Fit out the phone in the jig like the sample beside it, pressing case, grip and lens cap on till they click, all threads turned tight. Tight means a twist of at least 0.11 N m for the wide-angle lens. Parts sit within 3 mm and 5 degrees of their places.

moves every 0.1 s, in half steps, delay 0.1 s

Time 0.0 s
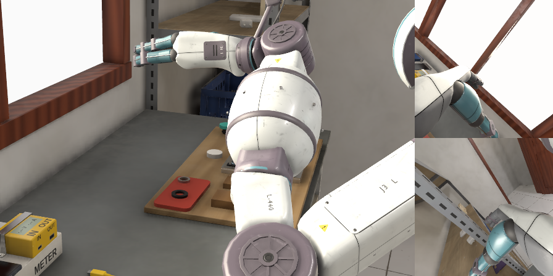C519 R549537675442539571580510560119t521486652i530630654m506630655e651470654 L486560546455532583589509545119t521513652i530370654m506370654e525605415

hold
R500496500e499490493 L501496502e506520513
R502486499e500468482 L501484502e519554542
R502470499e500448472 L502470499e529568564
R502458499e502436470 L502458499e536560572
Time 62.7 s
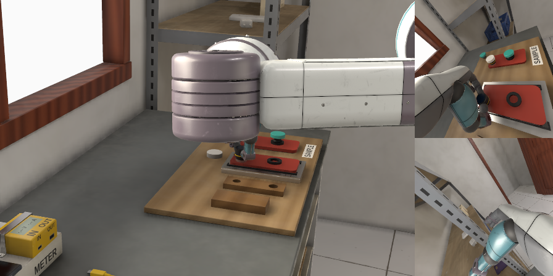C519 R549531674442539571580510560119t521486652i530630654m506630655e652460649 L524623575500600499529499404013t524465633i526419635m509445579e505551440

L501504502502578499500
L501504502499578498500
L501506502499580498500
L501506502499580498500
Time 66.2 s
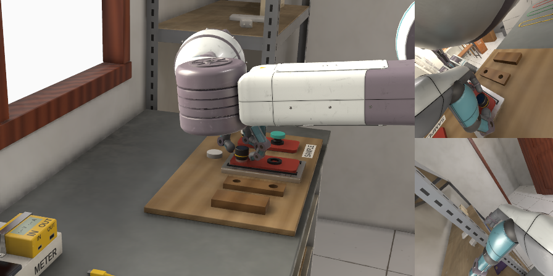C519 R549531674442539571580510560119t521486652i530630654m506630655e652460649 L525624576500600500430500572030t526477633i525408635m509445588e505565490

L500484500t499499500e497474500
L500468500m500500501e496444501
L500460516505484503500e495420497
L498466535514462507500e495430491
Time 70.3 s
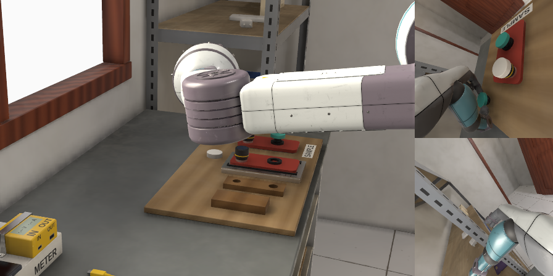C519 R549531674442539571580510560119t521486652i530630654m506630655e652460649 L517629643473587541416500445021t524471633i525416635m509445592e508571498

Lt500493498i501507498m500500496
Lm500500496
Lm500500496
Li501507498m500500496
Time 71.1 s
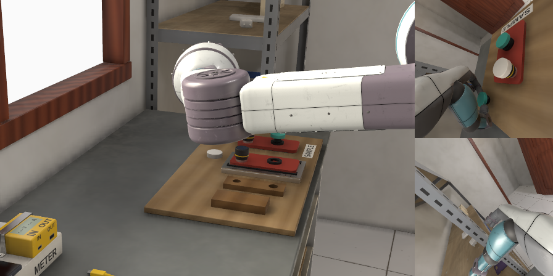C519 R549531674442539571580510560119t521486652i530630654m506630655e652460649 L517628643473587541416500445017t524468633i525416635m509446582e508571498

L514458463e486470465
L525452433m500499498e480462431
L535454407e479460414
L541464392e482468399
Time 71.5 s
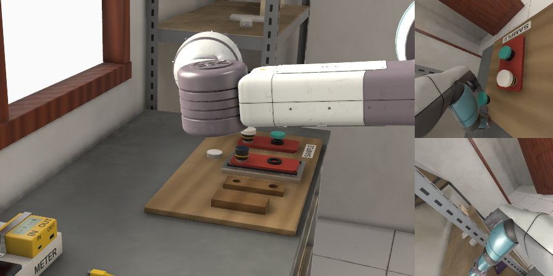C519 R549531675442539571580510560119t521486652i530630654m506630655e652460649 L520619635473587541416500445018t524468633i525416635m509445579e505565490

L542474388e488474396
L544486386e493482394
L543494385e499488395
L544504384e504492391
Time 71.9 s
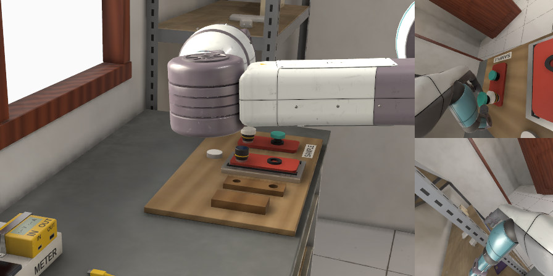C519 R549531674441539571579510560119t521486652i530630654m506630655e652460649 L530613609473587541417500445018t524468633i525416635m509444578e502558462

L544512384e509498394
L544520386e515504395
L540526397e518510405
L529532422
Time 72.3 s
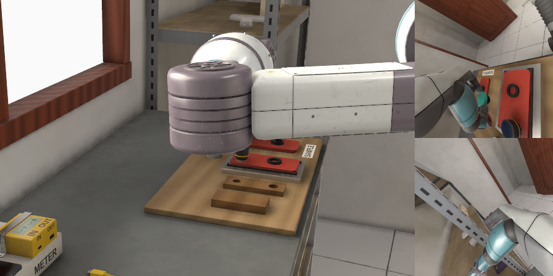C519 R549531674441539571579510560119t521486652i530630654m506630655e652460649 L538615589473587541417500445018t524468633i525416635m509444578e504558445

L518530449
L509518477
hold
hold
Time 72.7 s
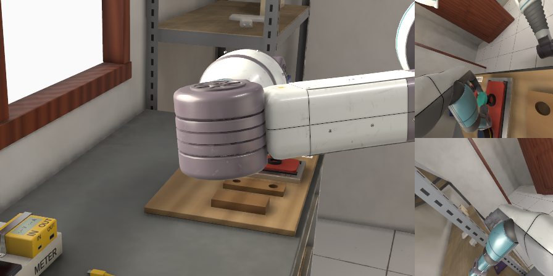C519 R549531674442539571580510560119t521486652i530630654m506630655e652460649 L543620577473587541416500445018t524468633i525416635m509444578e507561434

hold
L500502500
L500504500
L498506501499500498500
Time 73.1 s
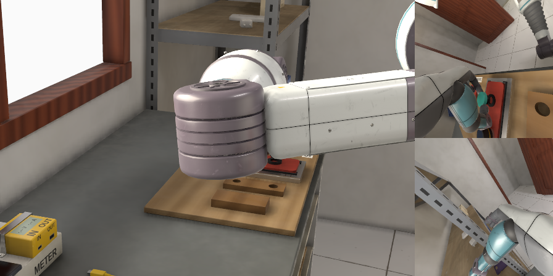C519 R549531674442539571580510560119t521486652i530630654m506630655e652460649 L543620577473587541416500445018t524468633i525416635m509444578e507561434

L498506501
L500506500
L500506500
L500506500
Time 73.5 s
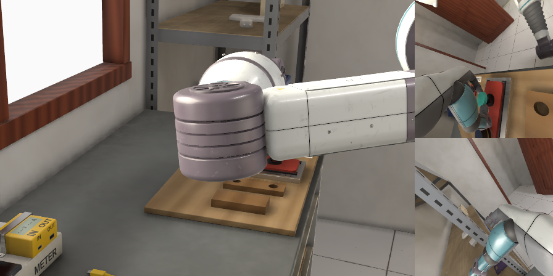C519 R549531674442539571580510560119t521486652i530630654m506630655e652460649 L543621577474588540416500445018t524468633i525416635m509444578e507562435

L500506500
L500506500
L500506500
L500506500
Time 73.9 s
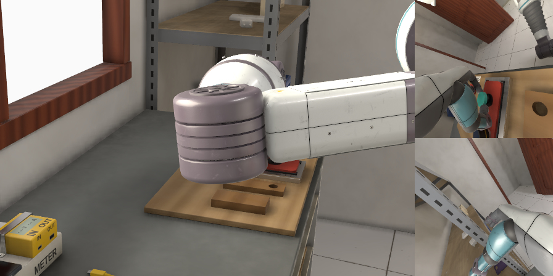C519 R549531674442539571580510560119t521486652i530630654m506630655e652460649 L543623577474588540416500445018t524468633i525416635m509444578e507562435

L500500500
hold
hold
hold
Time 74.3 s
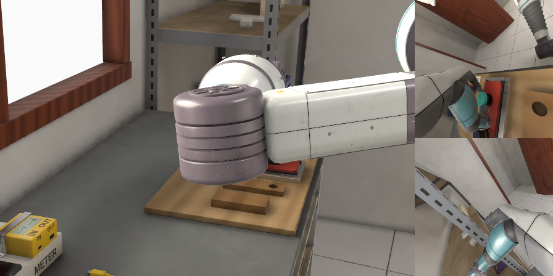C519 R549531674442539571580510560119t521486652i530630654m506630655e652460649 L543623577474588540416500445018t524468633i525416635m509444578e507562435

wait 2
Lt501496499i501506498
Lt500498499i500502499
Lt500501500i500499500
hold
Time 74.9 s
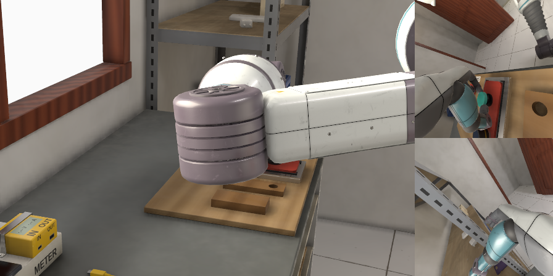C519 R549531674442539571580510560119t521486652i530630654m506630655e652460649 L543623577474588540416500445019t524468633i525415635m509444578e507562435

Lt500501500
Lt500501500i500499500
Lt500502500i500498500
Lt500503500
L500500500
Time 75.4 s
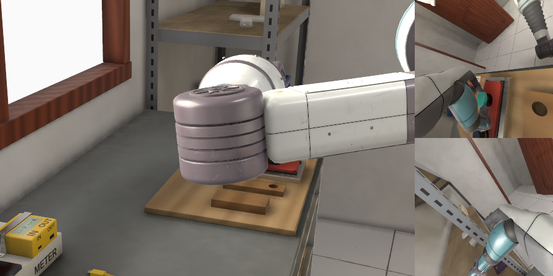C519 R549531674442539571580510560119t521486652i530630654m506630655e652460649 L543623577474588540416500445022t524471633i525413635m509444578e507562435

L500494500t500501500m500501504
L500488500497500497500t500499500m500502508
L500482500491500495500m500502509
L500480500484500490500m500501509
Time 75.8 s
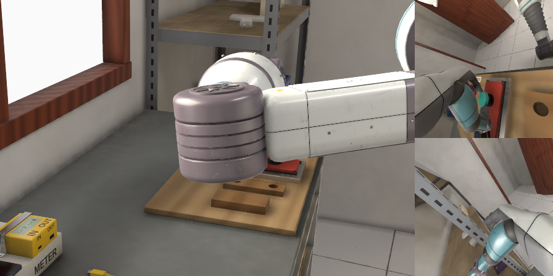C519 R549531674442539571580510560119t521486652i530630654m506630655e652460649 L543621576476589538416501445022t524472633i525413635m509446586e507561436

L500482503479500487500m500500506
L500484503477500485500m500499504
L498490501484500490500
hold
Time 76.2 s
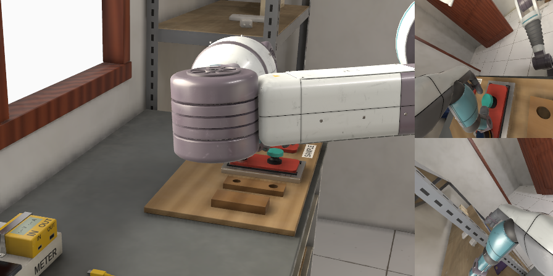C519 R549531674442539571580510560119t521486652i530630654m506630655e652460649 L543618576484595526416501445022t524471633i525413635m509446592e505558441

Lm500500501
hold
Lt500499500i500501500
L501500502495500497500t500495500i500505500
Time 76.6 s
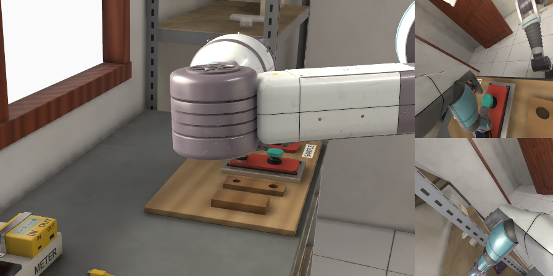C519 R549531674442539571580510560119t521486652i530630654m506630655e652460649 L543618576484596525416500445022t524471633i525413635m509446593e505557442

L501500502486500493500
L500502503483500488500i500505500
L498502501483500488500t500498500i500505500e494488528
L498502501483500488500i500505500
